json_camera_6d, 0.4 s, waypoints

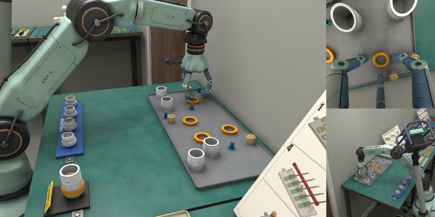R 109 -59 979, 0 88 47, 54 -39 75, 61, tips 0 -39 146, 33 19 146, -34 20 147. Base. Camera 444, 0 -89 -46
{"arm": {"position": [0.109, -0.059, 0.979], "rotation": [-0.844, -0.253, 0.473, 0.537, -0.391, 0.748], "gripper": 0.061, "thumb": [0.000, -0.039, 0.146], "index": [0.033, 0.019, 0.146], "middle": [-0.034, 0.020, 0.147]}, "base": [0.000, 0.000, 0.000]}

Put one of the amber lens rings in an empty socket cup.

{"arm": {"position": [0.109, -0.037, 0.990], "rotation": [-0.844, -0.253, 0.473, 0.537, -0.392, 0.747], "gripper": 0.062, "thumb": [0.000, -0.040, 0.146], "index": [0.034, 0.020, 0.146], "middle": [-0.034, 0.020, 0.147]}, "base": [0.000, 0.000, 0.000]}
